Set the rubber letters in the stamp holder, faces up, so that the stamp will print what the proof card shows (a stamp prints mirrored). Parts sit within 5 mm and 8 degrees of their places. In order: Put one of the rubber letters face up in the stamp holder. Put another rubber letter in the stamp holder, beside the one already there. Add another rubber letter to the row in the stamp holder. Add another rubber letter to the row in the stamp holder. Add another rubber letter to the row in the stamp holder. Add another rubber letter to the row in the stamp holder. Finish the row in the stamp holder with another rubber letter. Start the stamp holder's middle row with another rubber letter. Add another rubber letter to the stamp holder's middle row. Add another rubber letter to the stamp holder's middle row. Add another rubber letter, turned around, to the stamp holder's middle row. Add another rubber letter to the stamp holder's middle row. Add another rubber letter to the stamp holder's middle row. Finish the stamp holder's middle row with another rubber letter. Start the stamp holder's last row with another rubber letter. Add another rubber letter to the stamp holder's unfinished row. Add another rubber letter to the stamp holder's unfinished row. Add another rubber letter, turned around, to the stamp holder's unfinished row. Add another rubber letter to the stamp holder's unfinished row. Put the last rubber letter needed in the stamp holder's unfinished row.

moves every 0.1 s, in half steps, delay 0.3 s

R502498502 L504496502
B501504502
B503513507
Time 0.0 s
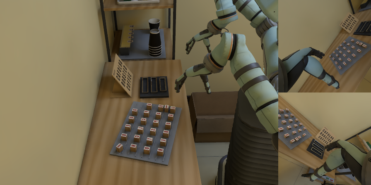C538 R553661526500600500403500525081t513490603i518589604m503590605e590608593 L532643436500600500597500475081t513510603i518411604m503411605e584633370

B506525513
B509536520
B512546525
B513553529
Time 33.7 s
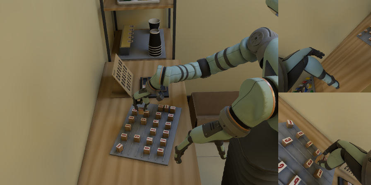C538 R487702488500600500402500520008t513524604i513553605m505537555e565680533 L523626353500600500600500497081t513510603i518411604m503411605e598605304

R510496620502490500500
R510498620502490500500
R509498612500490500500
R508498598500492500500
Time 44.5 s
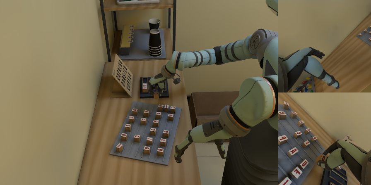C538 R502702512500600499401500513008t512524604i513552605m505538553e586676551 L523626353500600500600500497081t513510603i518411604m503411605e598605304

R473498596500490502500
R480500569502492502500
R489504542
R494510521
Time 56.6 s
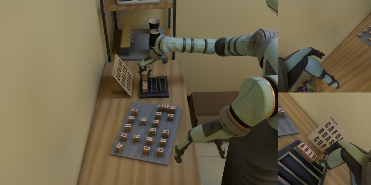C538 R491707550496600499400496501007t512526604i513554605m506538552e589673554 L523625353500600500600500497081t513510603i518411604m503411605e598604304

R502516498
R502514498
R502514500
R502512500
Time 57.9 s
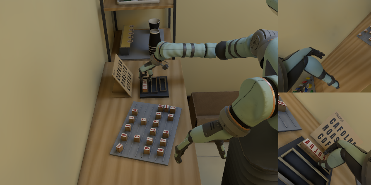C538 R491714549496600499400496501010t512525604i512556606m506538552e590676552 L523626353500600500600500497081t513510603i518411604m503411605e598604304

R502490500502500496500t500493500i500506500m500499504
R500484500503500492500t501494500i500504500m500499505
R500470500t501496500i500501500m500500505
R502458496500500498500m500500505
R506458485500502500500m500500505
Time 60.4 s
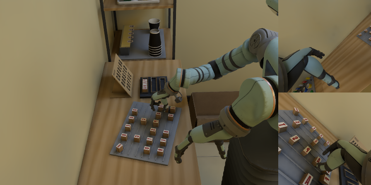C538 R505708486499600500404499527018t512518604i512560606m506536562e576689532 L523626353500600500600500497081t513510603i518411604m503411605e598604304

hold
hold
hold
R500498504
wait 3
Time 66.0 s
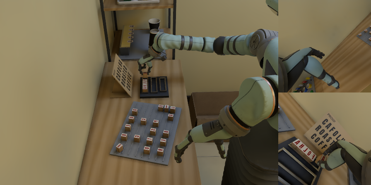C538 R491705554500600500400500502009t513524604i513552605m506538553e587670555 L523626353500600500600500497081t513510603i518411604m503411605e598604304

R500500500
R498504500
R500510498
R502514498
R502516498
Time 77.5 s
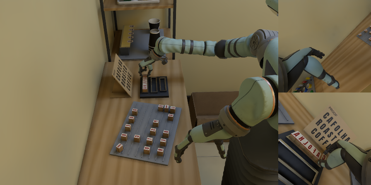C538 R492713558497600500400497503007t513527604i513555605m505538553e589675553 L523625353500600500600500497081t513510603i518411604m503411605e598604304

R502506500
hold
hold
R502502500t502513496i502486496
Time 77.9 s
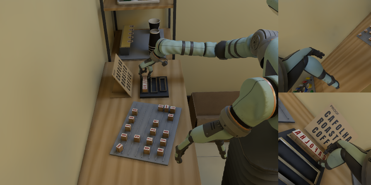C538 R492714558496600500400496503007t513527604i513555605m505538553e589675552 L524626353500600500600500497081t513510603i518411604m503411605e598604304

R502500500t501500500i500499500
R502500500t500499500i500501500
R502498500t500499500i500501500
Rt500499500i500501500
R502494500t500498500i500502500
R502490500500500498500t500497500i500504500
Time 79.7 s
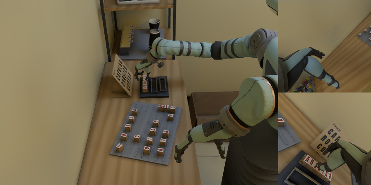C538 R487704534500600500401500512018t512518604i513561605m505536562e580676548 L523626353500600500600500497081t513510603i518411604m503411605e598604304

R481498391500510500500
R484498399500510500500
R485498411498510500500
R490502435498506500500
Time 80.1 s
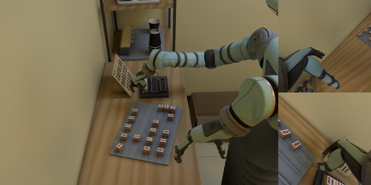C538 R481704509500600500402500521018t512518604i513561605m505536562e569680536 L523626353500600500600500497081t513510603i518411604m503411605e598604304

R495508458500504500500
R498516482
R500518496
R502514502
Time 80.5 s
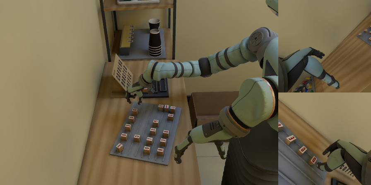C538 R479705494500600500404500527018t512518604i513561605m505536562e562683526 L523626353500600500600500497081t513510603i518411604m503411605e598604304

R502508502
hold
hold
hold
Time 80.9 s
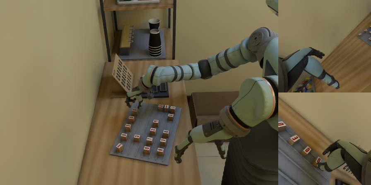C538 R478709493500600500404500527018t512518604i513561605m505536562e562684525 L523626353500600500600500497081t513510603i518411604m503411605e598604304

hold
hold
R502498504
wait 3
R502504502
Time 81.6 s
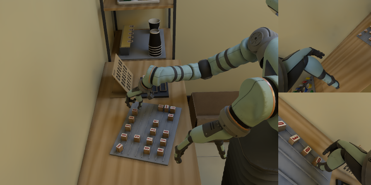C538 R478709493500600500404500527018t512518604i513561605m505536562e563684525 L523626353500600500600500497081t513510603i518411604m503411605e598604304

R502510502
R502516502
R502520502
R502516500
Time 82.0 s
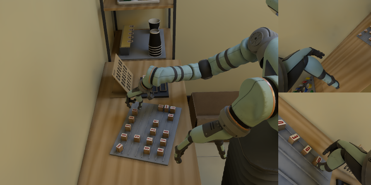C538 R478710494500600500404500527018t512518604i513561605m505536562e563684525 L523626353500600500600500497081t513510603i518411604m503411605e598604304

R502510500
hold
hold
hold
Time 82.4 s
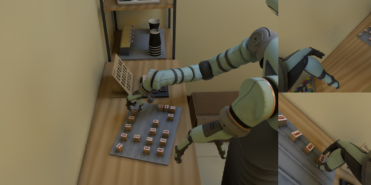C538 R478714494500600500404500527018t512518604i513561605m505536562e564685525 L523626353500600500600500497081t513510603i518411604m503411605e598604304

R502498502t501504500i500496500
R502500502
Rt500504500i500496500
Rt500503500i500496500
Rt500503500i500496500
Ri500495500
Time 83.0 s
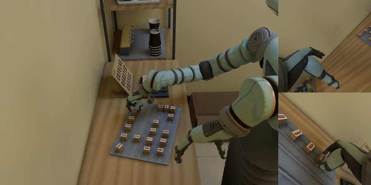C538 R478715494500600500404500527013t513522604i513558605m506536562e564685525 L523626353500600500600500497081t513510603i518411604m503411605e598604304

R502492500t500503500i500495499
R502484500t501514496i502485495m500500498
R502468502t502525490i504476489m500500497
R502454504t503528488i505475488
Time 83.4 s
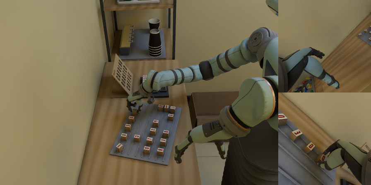C538 R478715494500600500404500527010t513523604i513555606m506536562e564685525 L523626353500600500600500497081t513510603i518411604m503411605e598604304

R505448505t503528488i504474488m500500497
R507452511500498500500m500500497
R517466528500494500500
R532482549500492500500i505473487m500500497
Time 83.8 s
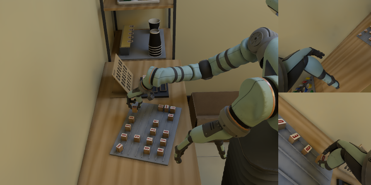C538 R479707494500600500404500527007t512525604i514553605m506536559e563683526 L523626353500600500600500497081t513510603i518411604m503411605e598604304

R545492569500488500500
R552496584500484500500
R555498592498484500500t504527488m500500498
R555498592500484500500
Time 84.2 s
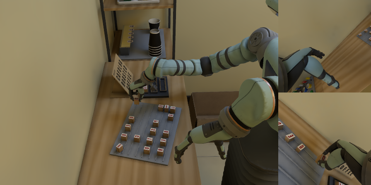C538 R485702504500600500402500521007t512525604i513553605m506537555e569682535 L523626353500600500600500497081t513510603i518411604m503411605e598604304

R552498584500484500500
R547498575500486498500m500501499
R535500556500490498500
R522504534500494500500
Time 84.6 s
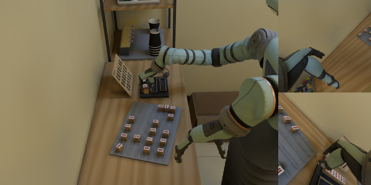C538 R496702521499600500400499509007t513525604i513553605m506537554e587678549 L523625353500600500600500497081t513510603i518411604m503411605e598604304

R512510517
R505514505
R502510500
R502504500
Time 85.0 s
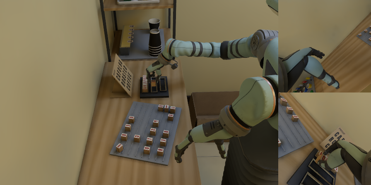C538 R502703532500600499400500502008t513525604i513553605m506537553e595676553 L523625353500600500600500497081t513510603i518411604m503411605e598604304

R502500500
hold
hold
hold
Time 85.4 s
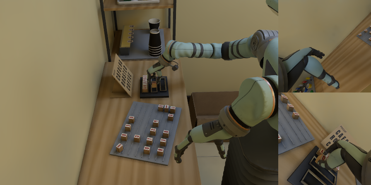C538 R503705532500600499400500503008t513525604i513553605m506537553e595677553 L523626353500600500600500497081t513510603i518411604m503411605e598604304

hold
hold
R500496498
hold
R502498500
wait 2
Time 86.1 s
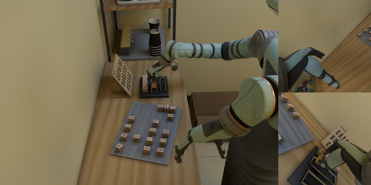C538 R502705532500600499400500503008t513525604i513553605m506537553e595677553 L523626353500600500600500497081t513510603i518411604m503411605e598604304

R502500502500500502500
R504502502501500506500
R504508500
R502516500
R502518500
R502518500
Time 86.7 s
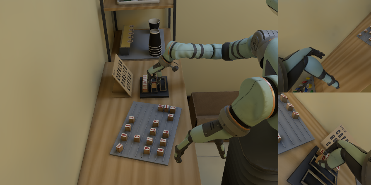C538 R502706532497600500400497503008t513525604i513553605m506537553e596679552 L523626353500600500600500497081t513510603i518411604m503411605e598604304

R502518500
R502516500
R502514500
R502514500
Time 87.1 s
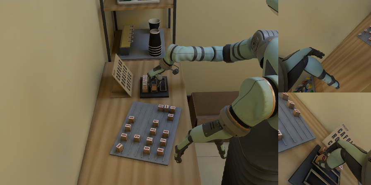C538 R502711532497600500400497503008t513525604i513553605m506537553e597681551 L523626353500600500600500497081t513510603i518411604m503411605e598604304

R502512502
R502508502
hold
hold
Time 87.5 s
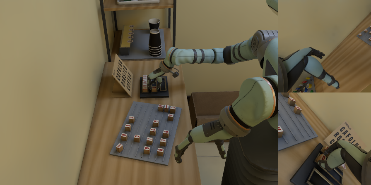C538 R502714532497600500400497502008t513526604i513553605m506537553e598682550 L523626353500600500600500497081t513510603i518411604m503411605e598604304

R502504502t502514495i503486495
R502500502t501500500i500499500
Rt500499500i500501500
R502498500t500499500i500501500
Rt500499500i500501500
R502494500t500498500i500502500
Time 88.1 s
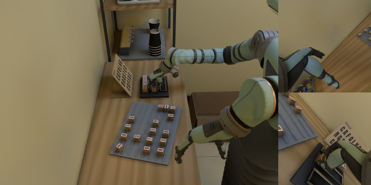C538 R502714532497600500400497502010t513524604i513555605m506537553e598682550 L523626353500600500600500497081t513510603i518411604m503411605e598604304

R502490500500500498500t500494500i500505500m500499503
R502484500500500496500m500499506
R500472500500500496500t500497501i500502500m500499507
R500458496
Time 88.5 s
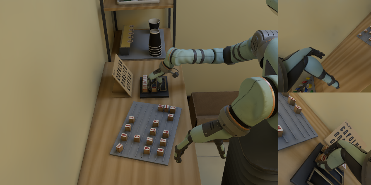C538 R503713532498600500400498502014t512521604i513558605m506537553e597681550 L523625353500600500600500497081t513510603i518411604m503411605e598604304

R494458485502502500500m499500504
R486466469500504500500e467500490
R475478443500506500500e451512476
R464490418500508500500e435518459
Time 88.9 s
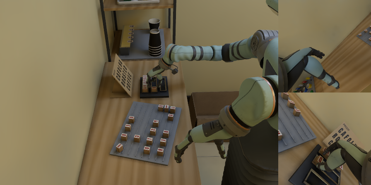C538 R502707532500600500400500503018t512518605i513560605m506536560e594678552 L523625353500600500600500497081t513510603i518411604m503411605e598604304

R456496403500510500500e425522445
R451496395500512500500
R451496391500512500500
R451496391498512500500
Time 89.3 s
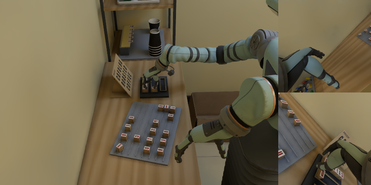C538 R495704517500600500400500508018t512518605i513560605m505536562e581681544 L523625353500600500600500497081t513510603i518411604m503411605e598604304

R451496391498512502500
R453496393500512502500
R456498401500510500500
R461500412500508500500
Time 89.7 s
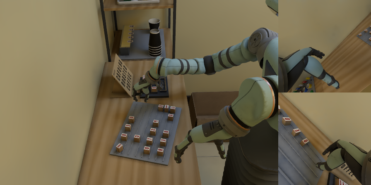C538 R483704493501600500402501518018t512518605i513560605m505536562e563684526 L523626353500600500600500497081t513510603i518411604m503411605e598604304

R472504435500506502500
R483510462498504502500
R494516485
R500518498
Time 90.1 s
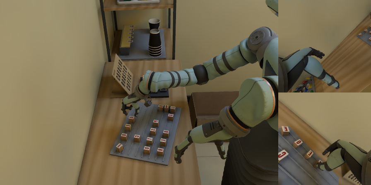C538 R473704472501600501403501525018t512518605i513560605m505536562e552681508 L523626353500600500600500497081t513510603i518411604m503411605e598604304

R500514502
R502506502
R502502502
hold
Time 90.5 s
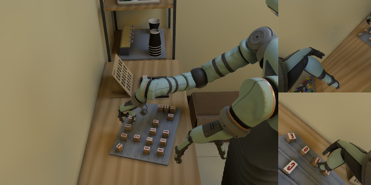C538 R471708468500600500404500526018t512518605i513560605m505536562e552682506 L523626353500600500600500497081t513510603i518411604m503411605e598604304

hold
hold
hold
hold
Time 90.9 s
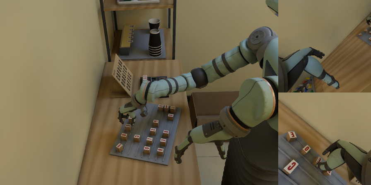C538 R471709468500600500404500526018t512518605i513560605m505536562e552682507 L523626353500600500600500497081t513510603i518411604m503411605e598605304

R502496504
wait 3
R502504502500502500500
R502512502500504500500
R502516502
